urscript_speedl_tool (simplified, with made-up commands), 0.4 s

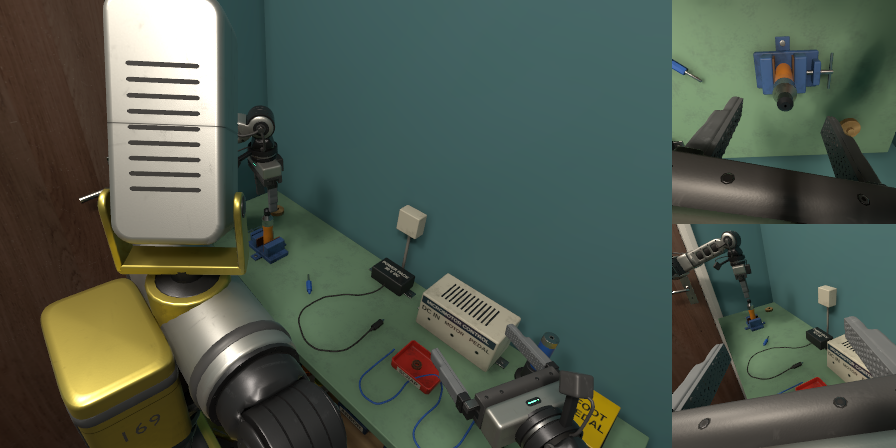R 225 467 370, -31 7 95, 94 -10 32, 110. L -143 587 908, 2 100 4, -49 -3 87, 76. Base. Camera 766, 4 59 81, 100 -6 0

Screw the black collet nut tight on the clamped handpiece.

right: speedl(in_tool([0.000, 0.000, 0.000, 0.00, 0.00, 0.00]), a=5)
right: rq_move(0)
left: speedl(in_tool([0.022, -0.032, -0.124, -0.28, -0.49, -0.45]), a=5)
left: rq_move(1)
set_base([0.000, 0.000, 0.000])
